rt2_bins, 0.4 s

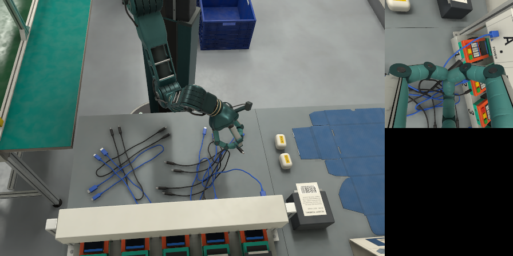R 330 433 180, 33 65 -69, 94 -27 21, 1, tips 0 -10 137, 5 3 134, -9 5 137. Base. Camera 853 427 1086, -50 -15 -85, -35 94 4

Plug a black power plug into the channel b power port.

0 177 94 147 129 123 73 255 128 128 128 128 128 128 128 128 128 128 128 128
